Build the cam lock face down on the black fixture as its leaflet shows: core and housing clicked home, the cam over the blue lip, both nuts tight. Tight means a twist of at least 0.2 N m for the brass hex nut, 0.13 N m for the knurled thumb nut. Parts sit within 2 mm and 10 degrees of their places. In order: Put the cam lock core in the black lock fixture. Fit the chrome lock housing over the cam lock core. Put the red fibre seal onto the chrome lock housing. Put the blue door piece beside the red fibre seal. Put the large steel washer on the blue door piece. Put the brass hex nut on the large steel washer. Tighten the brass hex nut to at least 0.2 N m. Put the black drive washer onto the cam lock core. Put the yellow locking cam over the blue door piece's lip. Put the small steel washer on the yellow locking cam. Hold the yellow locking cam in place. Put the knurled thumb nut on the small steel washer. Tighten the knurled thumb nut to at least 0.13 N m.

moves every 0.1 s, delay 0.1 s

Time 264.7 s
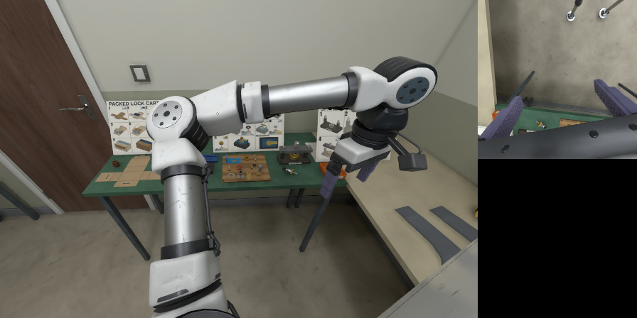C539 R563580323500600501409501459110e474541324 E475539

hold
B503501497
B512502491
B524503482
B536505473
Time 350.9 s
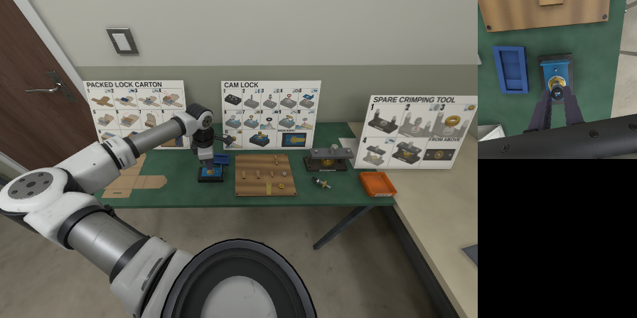C550 R473640361500600500515500401019e419571288 E500550

R500509500
R500505500
R500503500
R500503500
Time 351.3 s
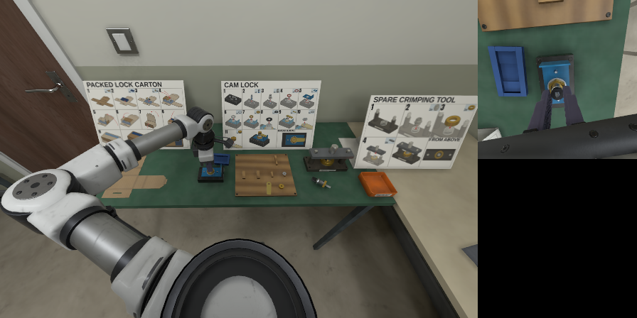C550 R473644361500600500515500401019e419573288 E500550

hold
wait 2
R500500500500500500510
R500500500500500500507
hold
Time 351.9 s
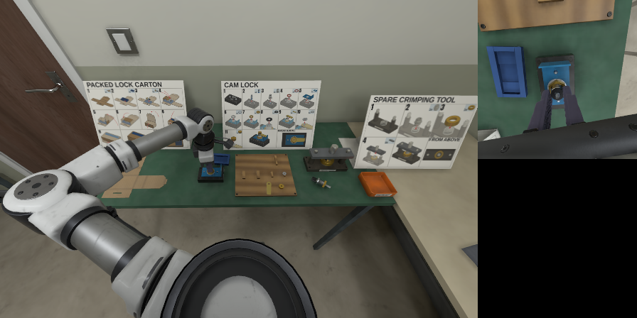C550 R473644361500600500515500401019e419573288 E500550

hold
hold
hold
R503494499500497500500
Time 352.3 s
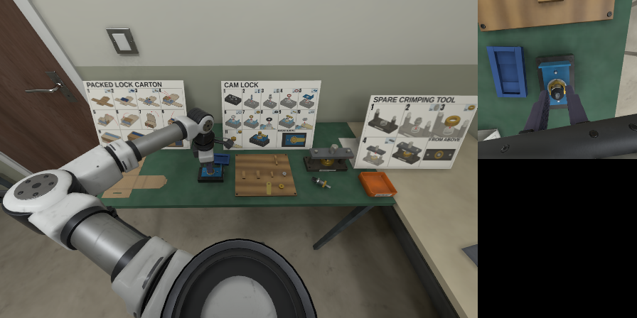C550 R473644361500600500515500401026e419573288 E500550

R509482498500493500500
R523479495500485501500
R541488490500473501500
R555499487500464500503
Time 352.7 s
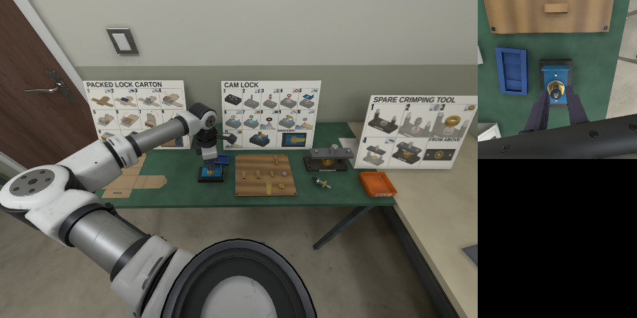C550 R479638359500600500531500405026e422569292 E500550

R559505485500461500500
R559509485499460500500
R559512485500460500500e525508535
R558515486500460500503
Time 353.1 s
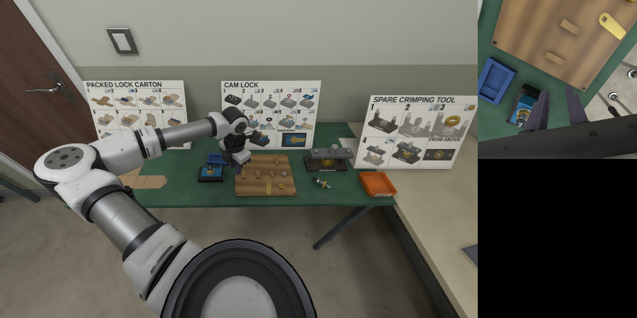C550 R504641353500600500577500436026e431570306 E500550

R557517486500461500503
R551518487500467500503
R541519489500477500500
R527514493500486500500
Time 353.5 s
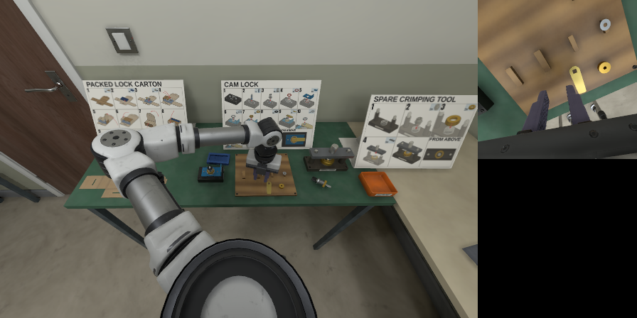C550 R527648347500600500598500482029e444574319 E500550

R512507497
hold
hold
hold
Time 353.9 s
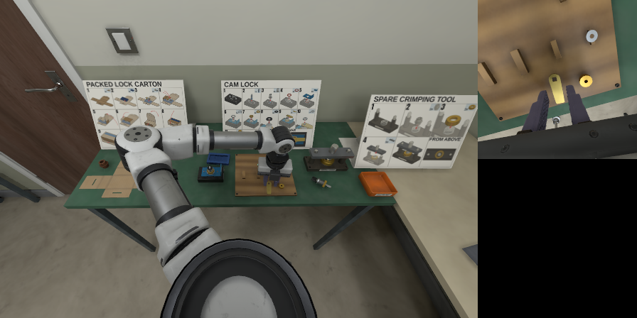C550 R532650346499600500600501490029e446575321 E500550

hold
R500506500
R500511500
R500512500
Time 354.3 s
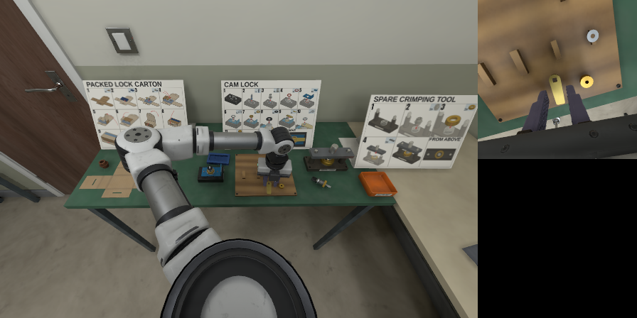C550 R532653346500600500600500490029e446577321 E500550

R500510500
R500507500
R499505500
R499503500
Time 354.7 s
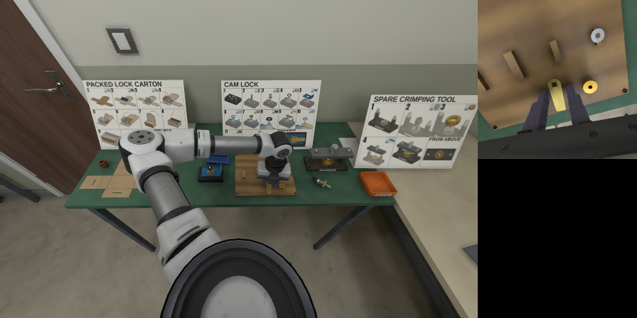C550 R532656346500600500600500490029e447578321 E500550

hold
hold
R500501500500500500471
hold
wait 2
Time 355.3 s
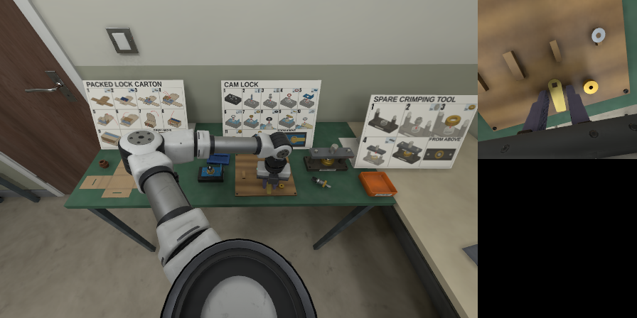C550 R531656346500600500599500490022e446578321 E500550

hold
hold
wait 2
R498487500500495500500
R492473502500488500500
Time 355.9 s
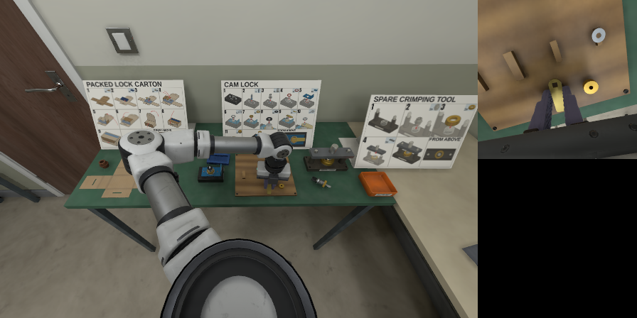C550 R531654346500600500600500493018e446577321 E500550

R476466507500473500500
R460469511500459500500e470487473
R449475513500451500500
R445481514499450500500
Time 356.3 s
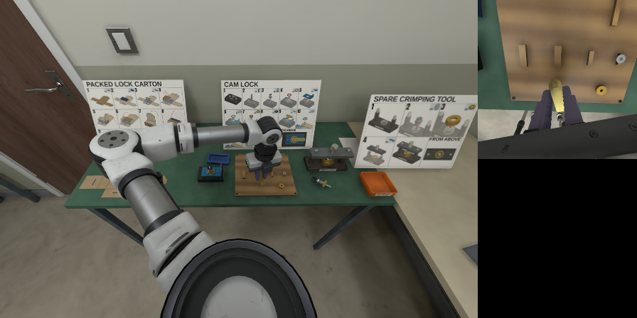C550 R519642349500600501594499535018e439572315 E500550

R443485516499450501500
R442489516500449501500
R442493516500450501500
R444496515500453501500
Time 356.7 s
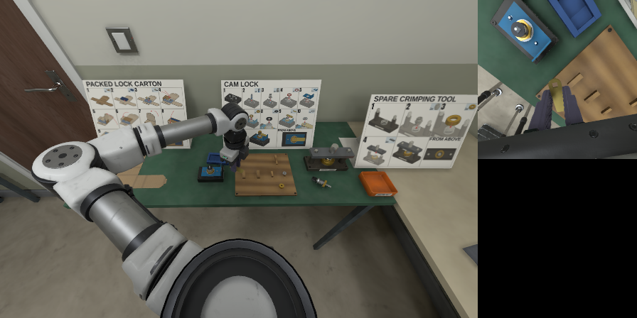C550 R495636356500600500545500590018e427568300 E500550

R453503512500464500500
R464508510500477500500e491506485
R480510506500489501500e495508493
R493509502
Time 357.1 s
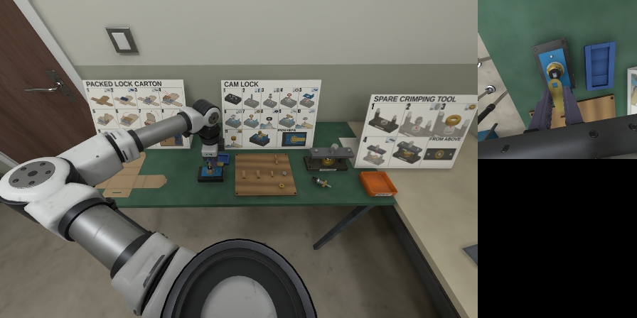C550 R477638361501600500500500600018e421568291 E500550

R500505500
R501502500
hold
hold
R500505500
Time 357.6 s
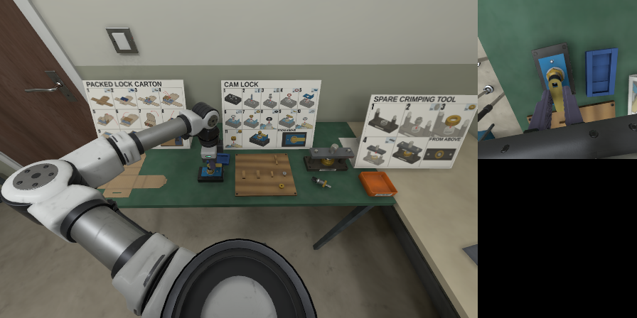C550 R476640361500600500499500600018e421569291 E500550

R500509500
R500508500
R500504500
R500502500
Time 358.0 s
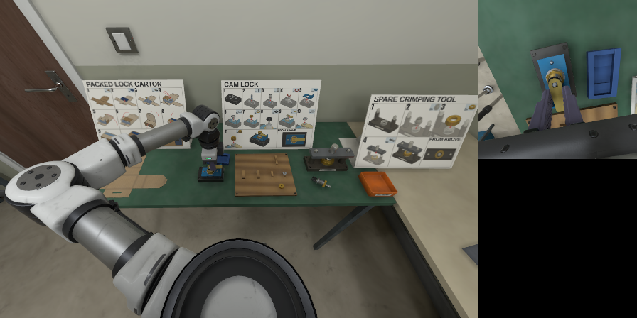C550 R476643361500600500499500600018e421571291 E500550

R500502500
hold
hold
R500501500500500499510
R500501500500500499507
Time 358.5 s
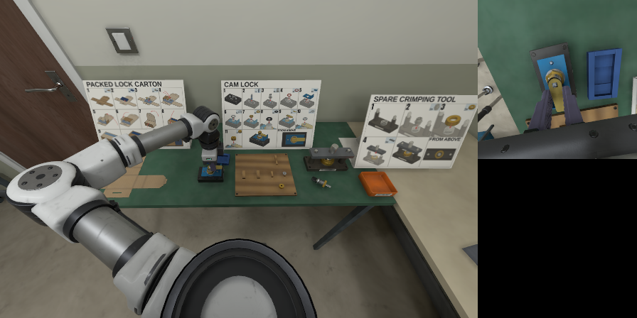C550 R476643361499600500499500600018e421571291 E500550

hold
hold
hold
hold
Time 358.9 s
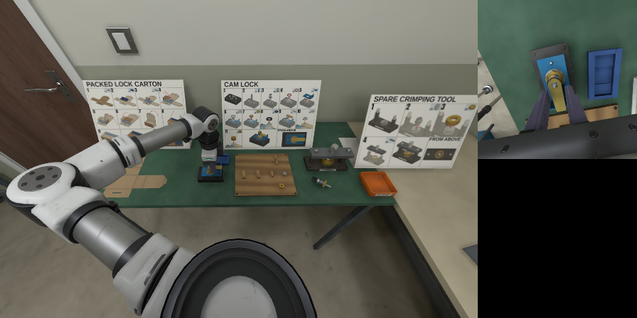C550 R476643361500600500499500600025e421571291 E500550

R503494500500502500500
R509484500500507500500
R523481500500516500500
R542488500500527500500
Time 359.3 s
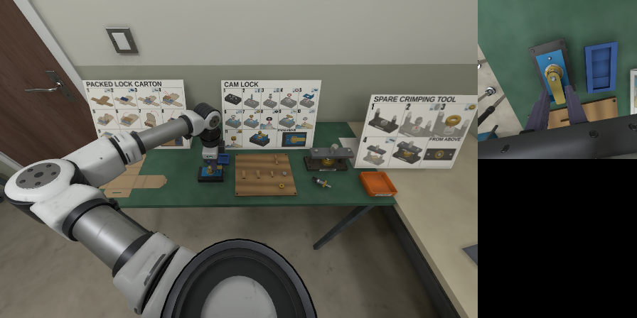C550 R481638361500600500510500599025e422569293 E500550

R555497501500535500500
R560502501500539500500
R560505501500539500500
R560507500500539500500
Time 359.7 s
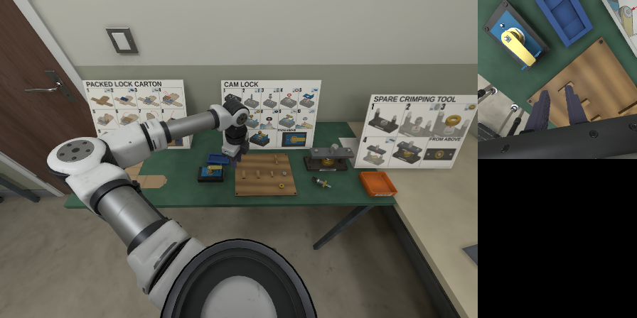C550 R502638361500600500554500584025e429568304 E500550

R560509500500539499500
R559511500500539499500
R558512500500538499500e541514533
R557514501500538500500
